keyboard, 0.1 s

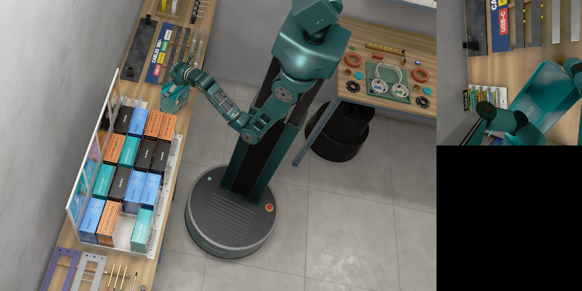R 17 1434 1171, -38 85 38, 60 53 -60, 112, tips 0 27 101, 71 41 152, -72 41 153. Base. Camera 1594, 13 85 51, 99 -15 0

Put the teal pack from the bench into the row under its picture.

> x3 thumb 0 -1 -1 index -1 0 0 middle 3 -2 1
